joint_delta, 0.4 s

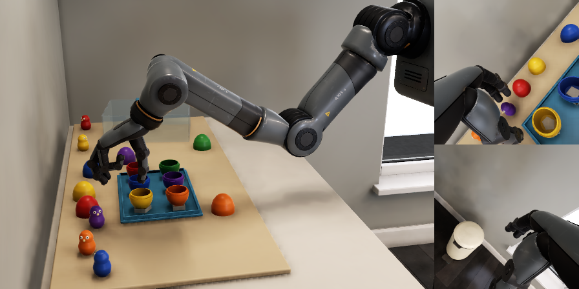R joints 3 0 -18 144 -11 -111 12, 428 -183 991, 0 0 -100, 100 0 0, 96, tips 17 -13 122, 29 106 123, 6 107 125, -18 107 121. L joints 2 36 89 87 14 -90 -22, 89 810 933, 0 -1 -100, -46 -89 1, 57, tips 17 -10 124, 27 -83 125, 6 -83 124, -13 -40 66. Torso joints 651. Base. Camera -968 1015 1386, 88 -34 -34, -36 -93 -1

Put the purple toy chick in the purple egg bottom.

Rt500500500i500500500r500500500 L503579474347434603605499t500500500i501500500m500500500r500500499 B500500500
